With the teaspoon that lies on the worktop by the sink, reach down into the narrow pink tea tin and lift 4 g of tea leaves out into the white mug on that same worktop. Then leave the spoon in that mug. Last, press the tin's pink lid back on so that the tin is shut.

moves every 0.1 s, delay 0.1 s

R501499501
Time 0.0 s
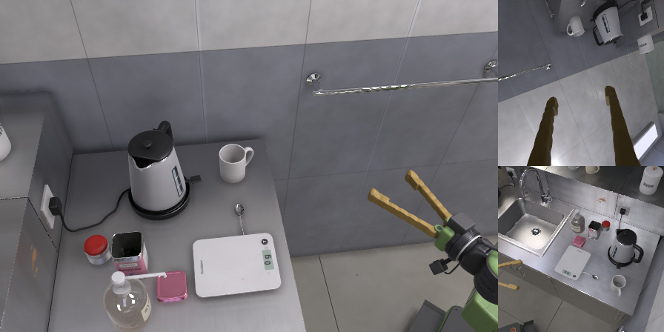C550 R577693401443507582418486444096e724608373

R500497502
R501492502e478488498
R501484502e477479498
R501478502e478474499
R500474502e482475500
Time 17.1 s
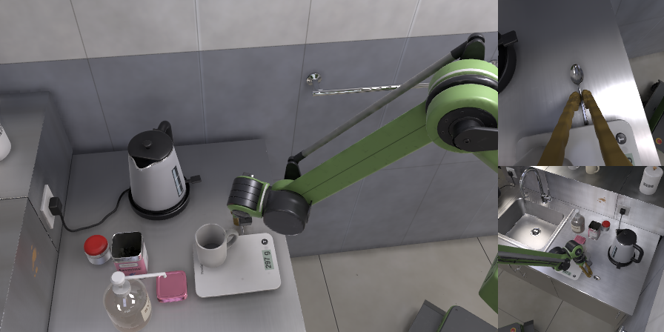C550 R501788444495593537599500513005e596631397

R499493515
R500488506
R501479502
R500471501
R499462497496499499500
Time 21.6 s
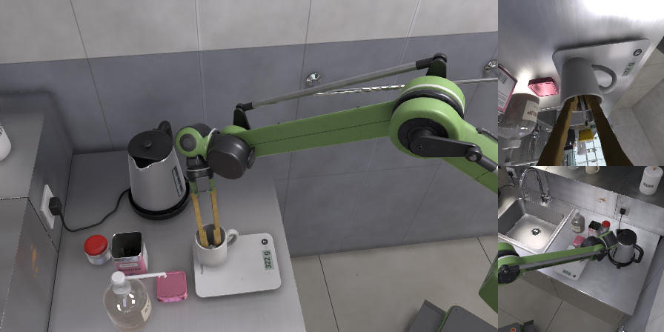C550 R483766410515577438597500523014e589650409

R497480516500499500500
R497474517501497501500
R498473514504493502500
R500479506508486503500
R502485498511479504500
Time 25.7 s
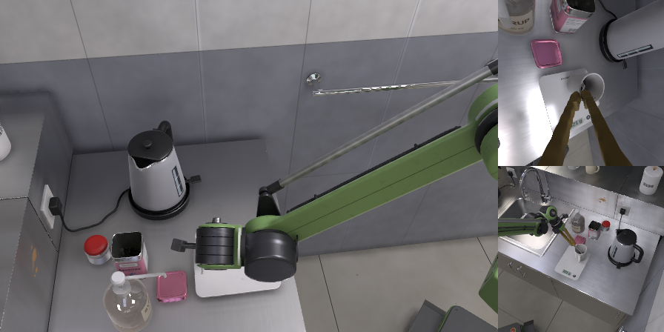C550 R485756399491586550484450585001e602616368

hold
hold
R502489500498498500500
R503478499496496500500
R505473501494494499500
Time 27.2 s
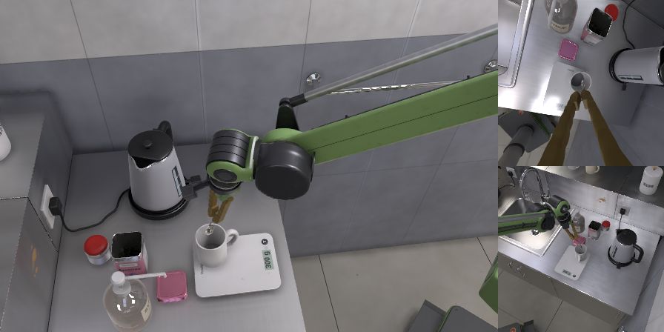C550 R485725407489598514438482576001e619601380

R458490512493494495500
R451497503495492497500
R451498496497490498500
R452499491499489499500
R452500489499489500500
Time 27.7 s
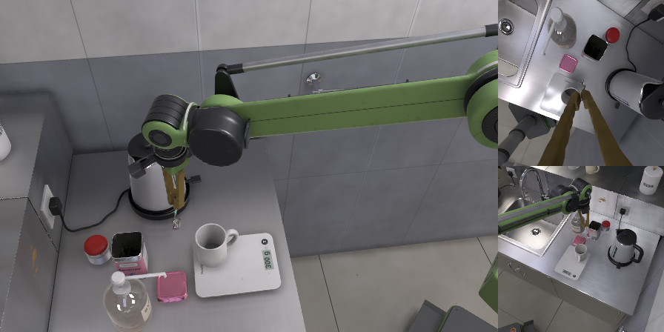C550 R460722408496600504425494566001e599622384

R456500489499489501500
R460500490500490502500
R466500490500492502500
R473500492500494501500
R484499495500496501500
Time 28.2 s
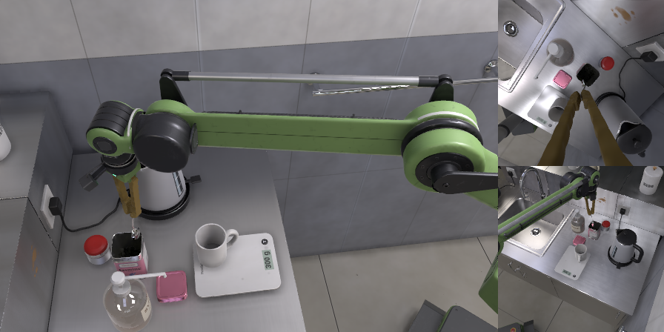C550 R439722402496600503415495553001e584646383

R494500498
hold
R501499501
hold
R501509501
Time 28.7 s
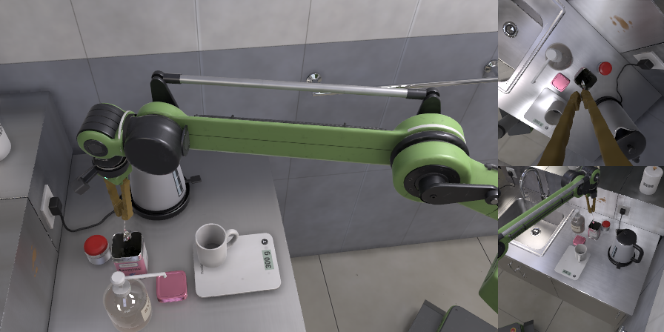C550 R437723401495600503414494551001e583648383

R501524500499500499500
R501535499
R503539498
R505535498501500500500
R505529499501500501500
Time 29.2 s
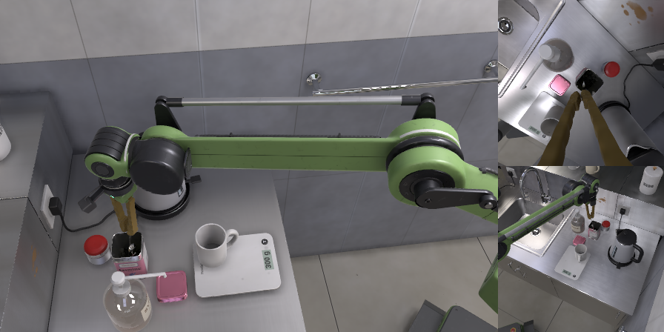C550 R439741400496600503414495551001e582651383

R503523500
R502517501
R501515501
R501514501
R501512501
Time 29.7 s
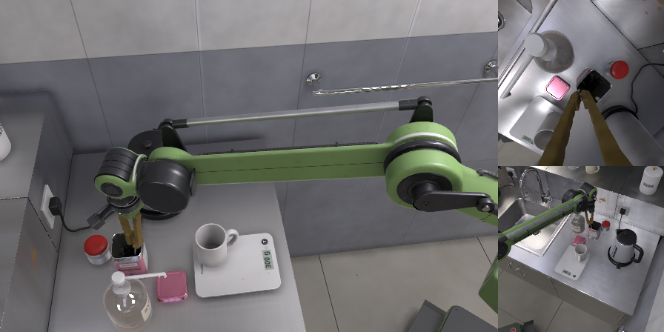C550 R439751400495600503414494551001e581653383

R500513501500500501500
R500510501502500503500
R501505501504500507500
R501503501506500510500
R501502501506500510500
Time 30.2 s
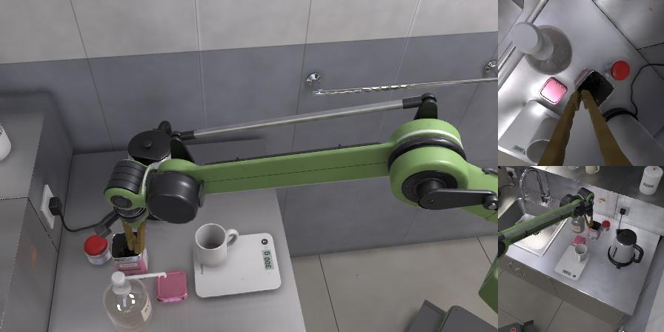C550 R439756400485599508415483551001e583647381

R501502500506500510500
R501501500507500510500
R501499500507500511500
R501499501507500511500
R503499501507500511500
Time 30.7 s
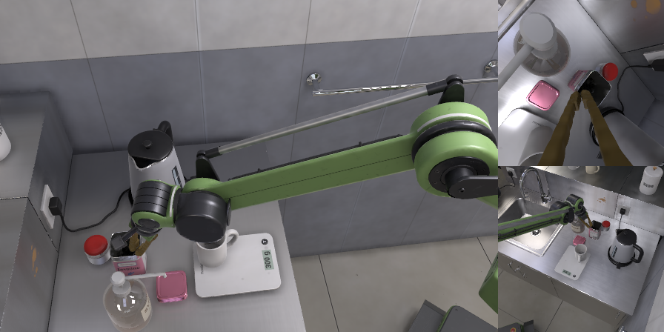C550 R439757399466592520421460547001e589635377

R503499500506500511500
R504498499506500512500
R505497498507500512500
R506495497508500512500
R507495497508500512500
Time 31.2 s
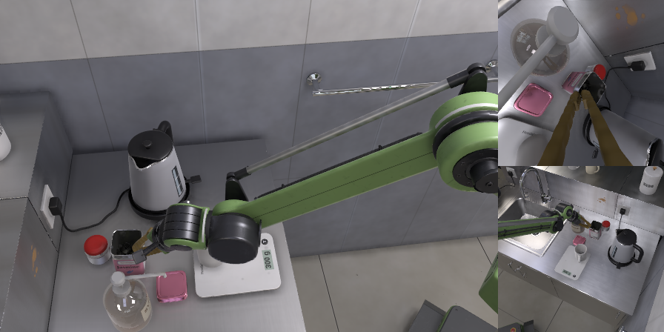C550 R442756398447578532433438540001e593628373

R509496497508500513500
R511497495508500514500
R511498495509500514500
R510499496509501514500
R510498495507500512500
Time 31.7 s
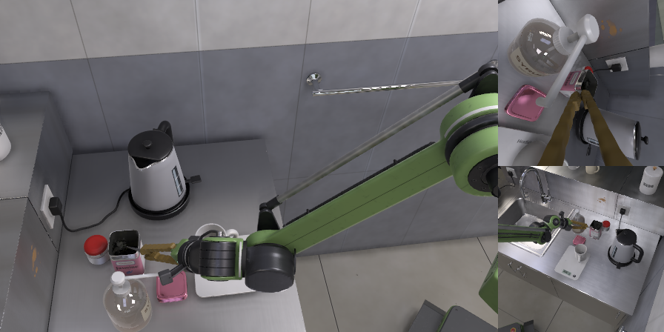C550 R447755395429556542452417528001e595626369

R510495494505500509500
R511495496506501510500
R512499495508501513500
R511499494508500513500
R510494495507500511500
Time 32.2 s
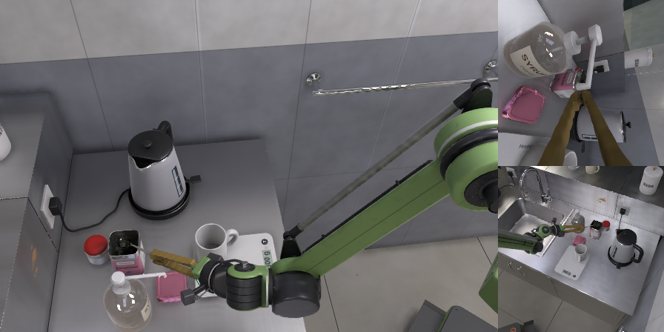C550 R453754391418531549474405516001e592630364

R508488497505500508500
R506485498503500506500
R504487500502500504500
hold
R500499501
